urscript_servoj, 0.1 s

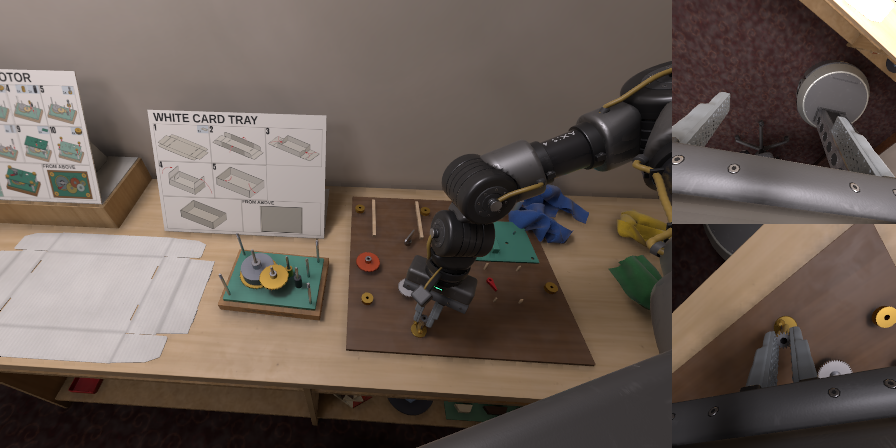R joints 95 46 -123 130 -58 -6 -147, 345 -268 68, -15 15 -98, 71 71 0, 14. L joints 4 123 5 139 -68 27 145, 295 459 312, 0 0 -100, 0 -100 0, 110. Torso joints 757. Base. Head -17 48. Camera 125 -23 651, 64 -19 -75, -29 -96 0
servoj([1.6604, 0.8105, -2.1487, 2.2684, -1.0079, -0.0971, -2.5682]) # right
rq_move(222) # right
servoj([0.0616, 2.1450, 0.0789, 2.4308, -1.1948, 0.4672, 2.5268]) # left
rq_move(0) # left
set_torso([0.757])
set_base([0.000, 0.000, 0.0000])
set_head([-0.2945, 0.8420])

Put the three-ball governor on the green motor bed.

servoj([1.6945, 0.8136, -2.1365, 2.2938, -1.0267, -0.0707, -2.5398]) # right
rq_move(254) # right
servoj([0.0643, 2.1438, 0.0769, 2.4313, -1.1959, 0.4670, 2.5256]) # left
set_base([0.000, 0.000, 0.0003])
set_head([-0.2955, 0.8423])
